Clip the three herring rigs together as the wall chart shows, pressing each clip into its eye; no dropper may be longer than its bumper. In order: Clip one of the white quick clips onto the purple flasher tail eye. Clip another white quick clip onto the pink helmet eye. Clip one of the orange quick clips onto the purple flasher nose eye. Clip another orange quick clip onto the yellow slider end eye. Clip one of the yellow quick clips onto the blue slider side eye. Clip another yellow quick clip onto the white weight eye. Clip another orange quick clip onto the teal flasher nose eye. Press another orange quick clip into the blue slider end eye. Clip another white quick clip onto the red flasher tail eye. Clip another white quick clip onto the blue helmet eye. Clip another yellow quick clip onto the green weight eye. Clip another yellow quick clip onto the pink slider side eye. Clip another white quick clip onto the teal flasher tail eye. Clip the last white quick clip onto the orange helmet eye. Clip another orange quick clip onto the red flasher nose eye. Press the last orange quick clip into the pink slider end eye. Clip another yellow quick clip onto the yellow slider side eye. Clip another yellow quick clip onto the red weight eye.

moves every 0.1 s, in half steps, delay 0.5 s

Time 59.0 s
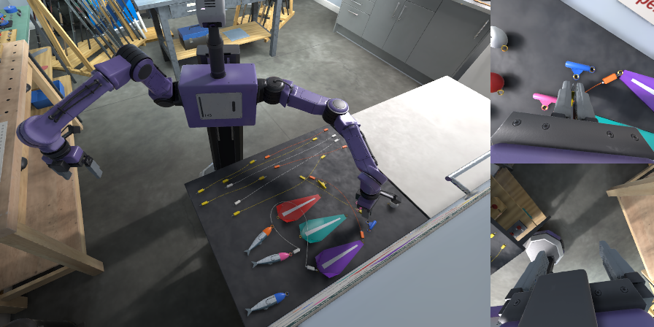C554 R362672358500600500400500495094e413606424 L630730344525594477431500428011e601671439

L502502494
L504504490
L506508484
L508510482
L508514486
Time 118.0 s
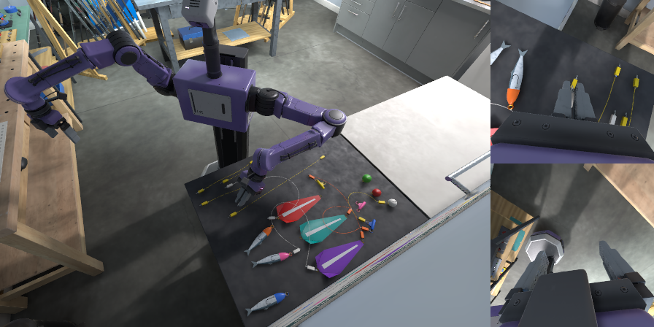C554 R326671402500600500404500529094e396606448 L498711348457581460431500573010e592666417

L598510352498470498500
L598522354498470498500
L596536356498468498500
L589558364498468498500
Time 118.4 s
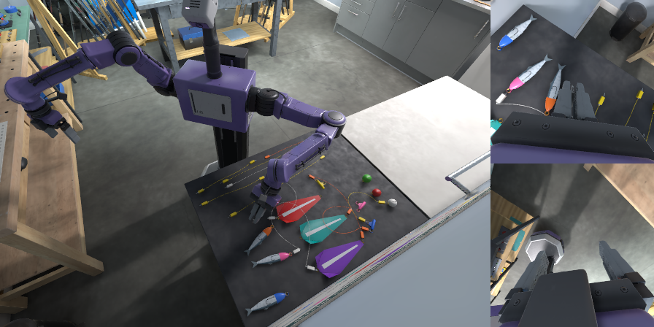C554 R326671402500600500404500529094e396607448 L512705327464581454421499561010e590665413

L581580376498470498500
L564602404498472498500
L544612435498476498500
L525600465498482498500
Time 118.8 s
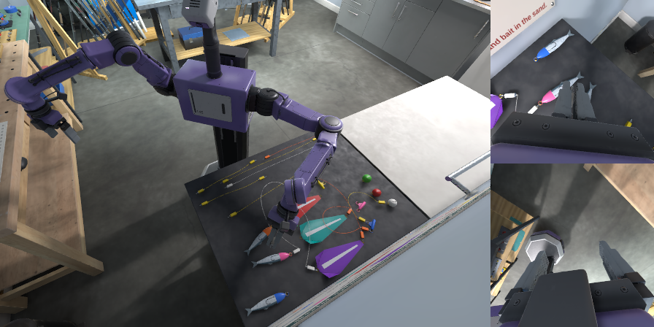C554 R326671402500600500404500529094e396606448 L527706304471581449413499548010e584665405

L512576484
L504546496
L502524500
hold
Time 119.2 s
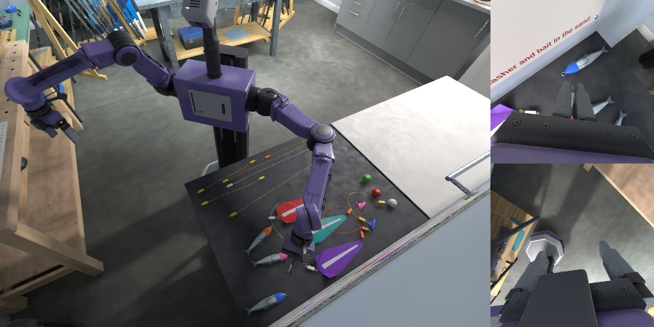C554 R326671402500600500404500529094e396606448 L540716284479581446406499534010e574668395

hold
hold
hold
hold
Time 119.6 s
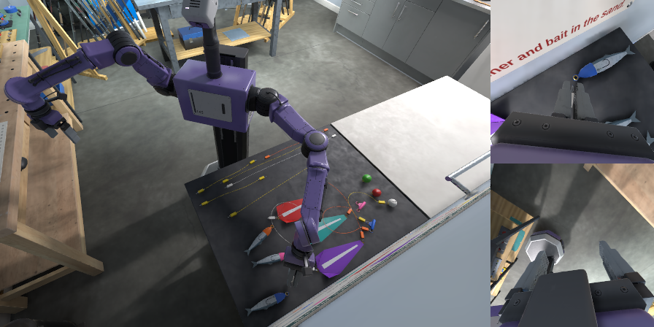C554 R326671402500600500404500529094e396607448 L543729280484581444404500527010e570672392

hold
hold
hold
L496502496
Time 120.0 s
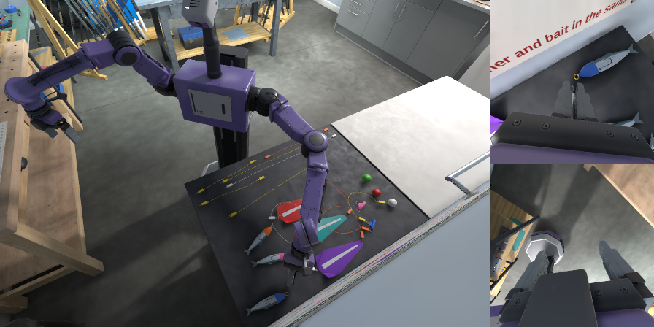C554 R326671402500600500404500529094e396607448 L543730280485581444404500527010e570672392

L492502492
L488504486
L486506484
L486506482
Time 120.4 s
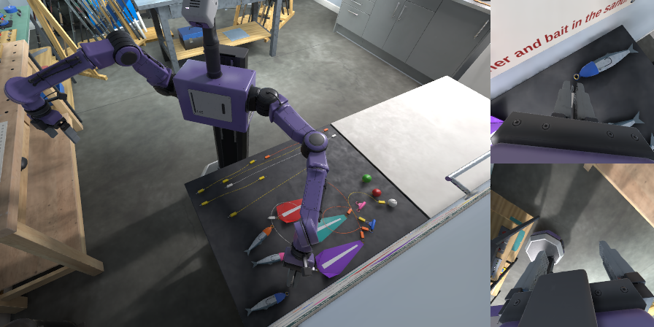C554 R326671402500600500404500529094e396607448 L543730280485581444404500527010e570672392

L486508482
L492512486
L494518492
L498524496
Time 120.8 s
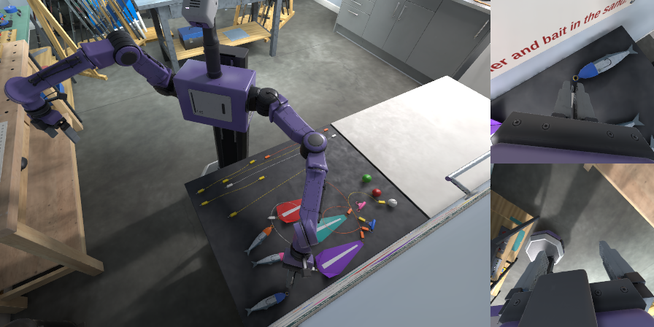C554 R326671402500600500404500529094e396607448 L542731279485581444404500527010e568673391

L498526498
L500532498
L500540498502500500500
L500546496
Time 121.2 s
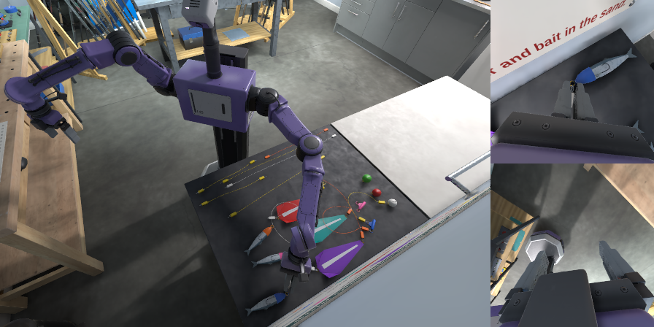C554 R326671402500600500404500529094e396607448 L540732276484581444404500527010e564674388

L500552496
L500554496
hold
hold
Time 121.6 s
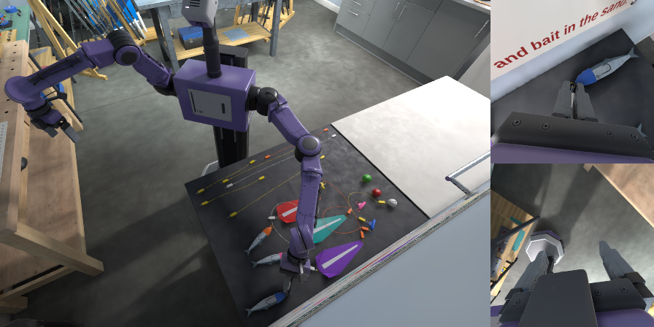C554 R326671402500600500404500529094e396606448 L540733275484580442404500527011e563675388

hold
hold
L500518498
L500494500
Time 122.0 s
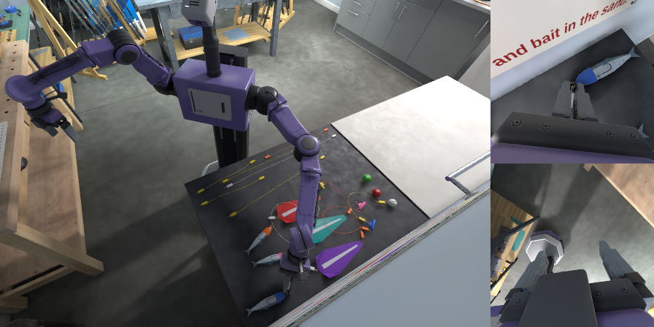C554 R326671403500600499404500529094e396606448 L540734275484579441404500526011e563676388

L500490500
L500490500504500500510
L498490502500500500507
L498484506500498500500
L496460510500492500500e516488508
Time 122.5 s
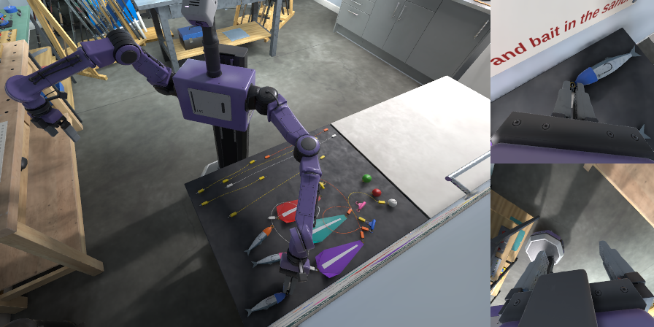C554 R326671403500600499404500529094e396607448 L540734275484580441404501526011e563676388

L488430518500482500516
L469408545500466500500
L446404579500452500500
L427420608500442500500
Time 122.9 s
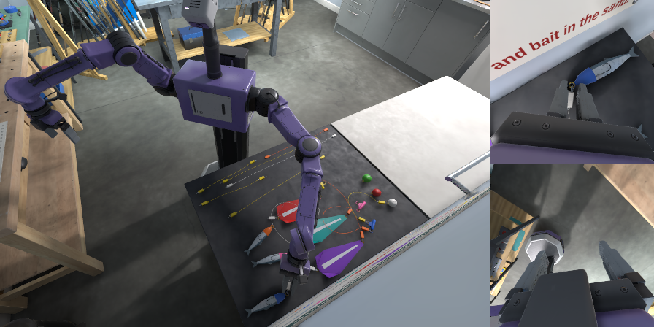C554 R326671402500600500404500529094e396607448 L540733275484581443404500527018e563674388

L415442626500438500500
L411464634500434500500
L409476636500434500500
L406484640500434500500e471478479
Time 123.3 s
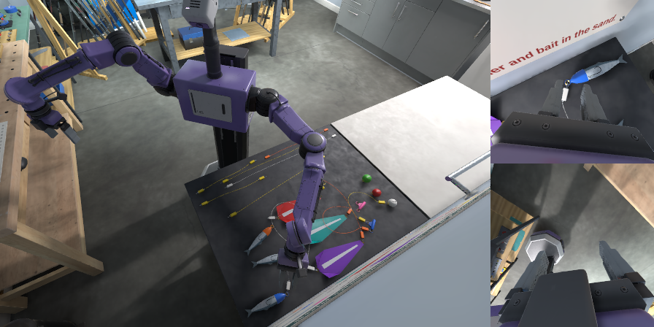C554 R326671401500600500404500529094e396607448 L537724279491581442401500516034e567671390

L404488642500434500500
L404492642500434500500
L404494642502434498500
L404496642502434498500
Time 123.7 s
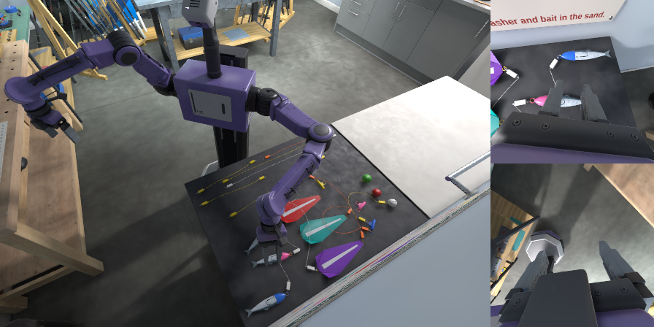C554 R326671402500600500404500529094e396607448 L524714298509581442401500484034e573664394

L404494642502434498500
L404494644502434498500
L404492644502434498500
L404492644502434498500
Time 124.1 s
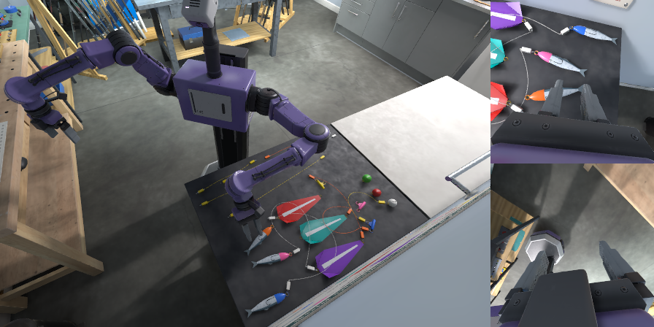C554 R326671402500600500404500529094e396606448 L509712319528581448413499451034e568660390

L402494644502434500500e374474483
L402494644502434500500e374468493
L404494642502436500500e376464503
L411492634502440498500e388466509
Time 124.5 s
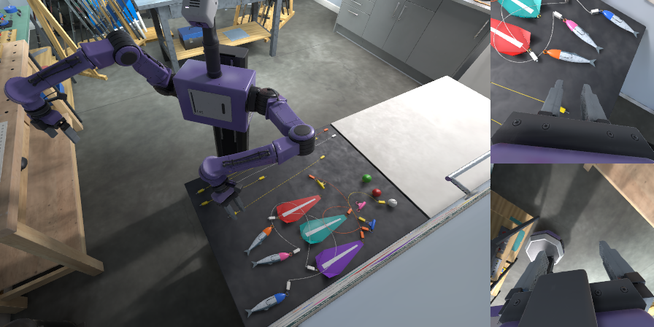C554 R326671402500600500404500529094e396606448 L495711341544581461435499424034e553655383

L421494620502446498500e402474514
L438496594502458500500e426480514
L456498567502472500500
L475498539
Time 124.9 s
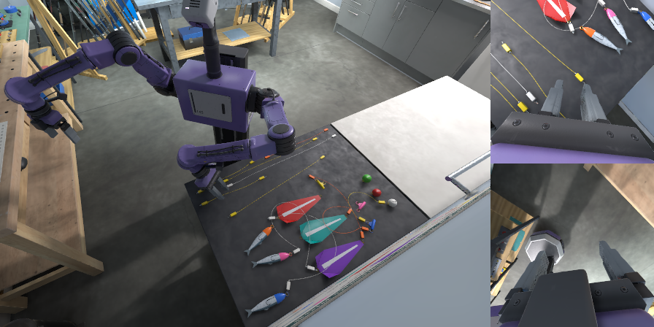C554 R326672402500600500404500529094e396607448 L480710362555581478465499407034e534650380

hold
L496500508
hold
hold
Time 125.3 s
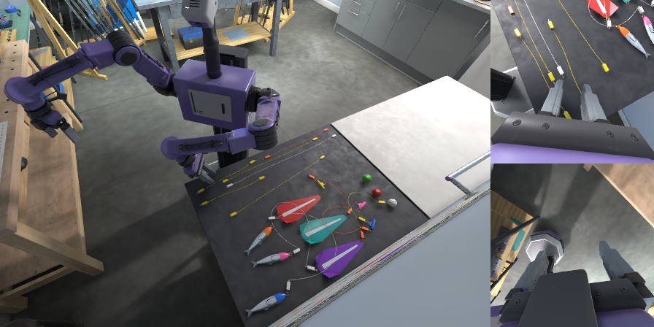C554 R326672402500600500404500529094e396606448 L468709380559581494491499400034e518645382

hold
B500500503
B500500513
B500500529
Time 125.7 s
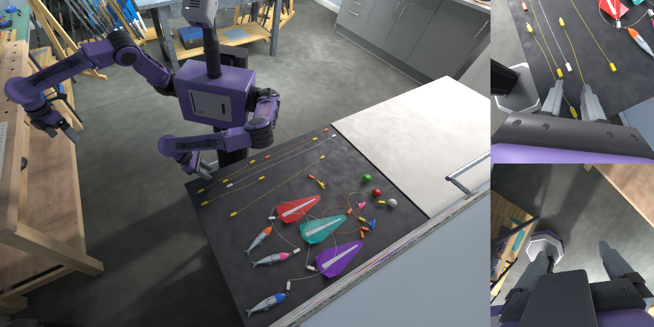C554 R326671402500600500404500529094e396607448 L465709383559581497495500400034e515645382

R504500496 B500500545
L506500498 B500500557
R506498496 B500500566
B500500573
R502498500 B500500576
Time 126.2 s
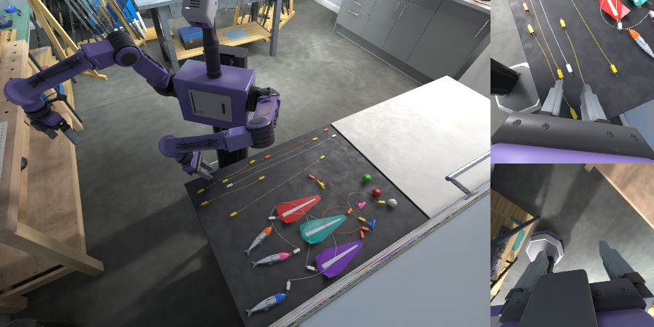C554 R328672399500600500404500527094e396607447 L467709383559581498498500400034e516645383

B500500576
B500500571
B500500564
B500500554
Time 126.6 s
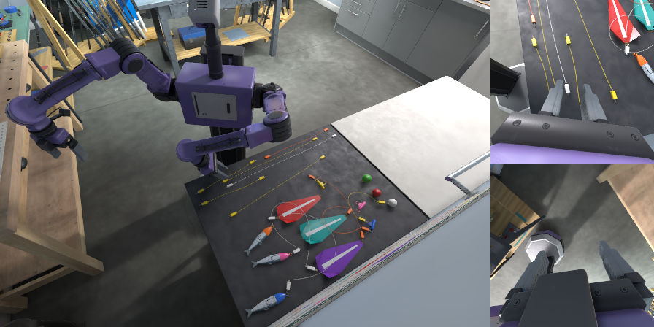C554 R342672378500600500401500513094e403607435 L482709383559581507512500401034e531645390

B500500542
R496500502 L498500500 B500500527
hold
R494500502 L496500500
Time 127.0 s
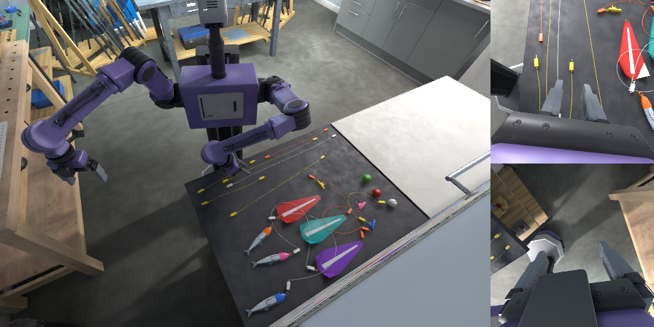C554 R368671353500600500400500491094e415607421 L504709388556581519533500406034e550645405

hold
R496500502
L500500500
hold
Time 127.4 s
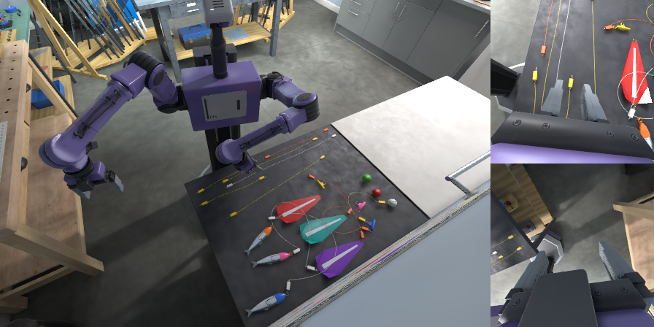C554 R387671340500600500402500478094e424607415 L517709393553581527545500411034e560645415

hold
hold
L500518500
L500538500
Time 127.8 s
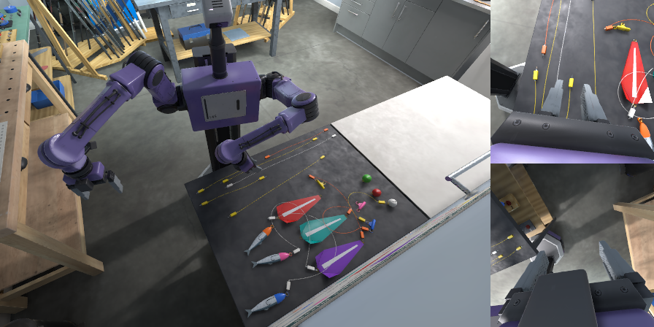C554 R386671340500600500402500478094e424607414 L516709392553581526545500411034e560645416

L502570500
L502590500
L502588500
L500570502
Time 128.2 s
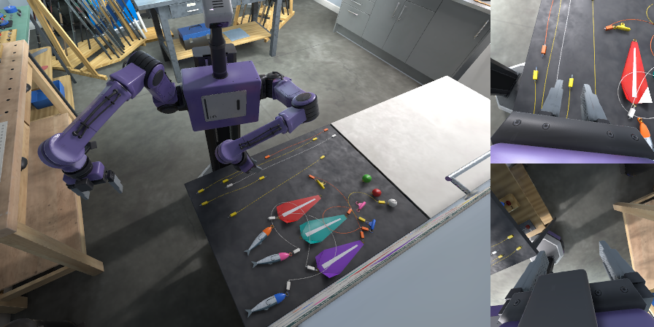C554 R385671340500600500402500478094e424607415 L516709392553581526545500411034e559645415

L500544502
hold
hold
hold
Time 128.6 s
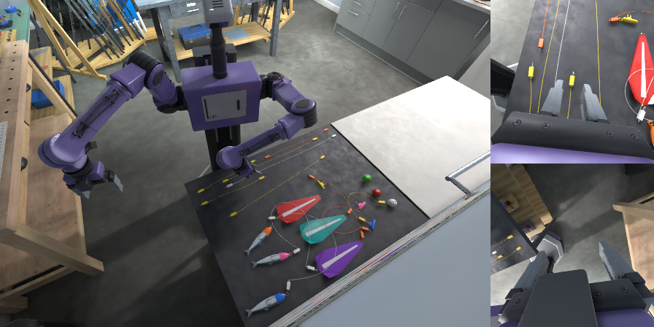C554 R386671341500600500402500478094e424607415 L516719392553580527545500411034e560651414

hold
hold
L520508509500498502489
L542516517
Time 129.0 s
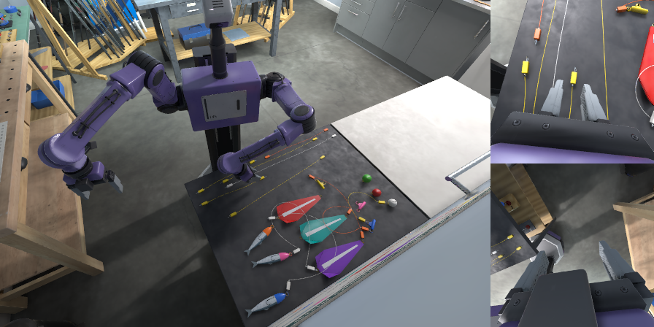C554 R386671341500600500402500478094e424607415 L516726392553581526545500411034e559657413

L559526526
L565532528
L549534521
L530530513
L512522506
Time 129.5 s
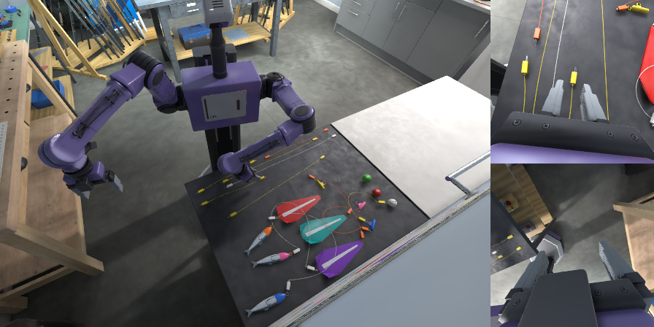C554 R385671340500600500402500478094e424607415 L517727393553581526545500411022e560658413

L504512502500500500477
hold
hold
hold
